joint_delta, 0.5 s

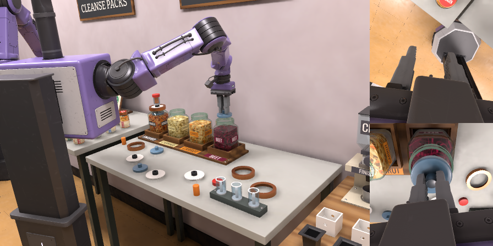R joints 136 56 22 90 -41 -77 49, 517 -437 196, 0 0 -100, -25 -97 0, 17. L joints 169 0 -16 129 17 -48 -7, 380 330 262, 0 0 -100, 0 -100 0, 46. Torso joints 800. Base. Camera -824 -778 593, 89 35 -30, 34 -94 -9

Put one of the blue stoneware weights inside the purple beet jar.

R450492503490480555480493 B500500500
